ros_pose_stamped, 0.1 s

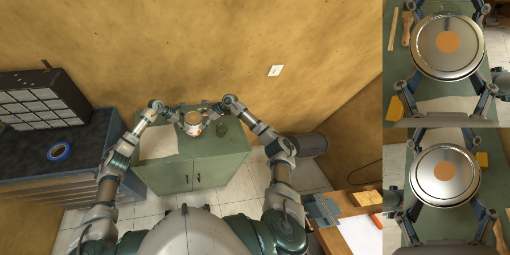R 590 -131 313, 4 70 -71, 100 -5 0, 90. L 593 -60 306, -3 -69 -72, -100 5 -1, 90. Base. Head -8 54. Camera 70 -13 991, 58 -8 -81, -14 -99 0
right_pose: {position: {x: 0.5897, y: -0.1309, z: 0.3127}, orientation: {x: -0.672, y: -0.637, z: -0.276, w: 0.259}}
right_gripper: {position: 0.0899}
left_pose: {position: {x: 0.5932, y: -0.0598, z: 0.3065}, orientation: {x: 0.638, y: -0.673, z: 0.259, w: 0.269}}
left_gripper: {position: 0.0896}
base: {forward: 0.0000, left: 0.0000, turn_left: 0.000}
head: {pan: -0.137, tilt: 0.942}

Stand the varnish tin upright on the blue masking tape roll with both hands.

right_pose: {position: {x: 0.5750, y: -0.1113, z: 0.3454}, orientation: {x: -0.660, y: -0.645, z: -0.277, w: 0.268}}
right_gripper: {position: 0.0805}
left_pose: {position: {x: 0.5789, y: -0.0519, z: 0.3398}, orientation: {x: 0.642, y: -0.665, z: 0.267, w: 0.272}}
left_gripper: {position: 0.0803}
base: {forward: -0.0001, left: 0.0000, turn_left: 0.000}
head: {pan: -0.135, tilt: 0.942}
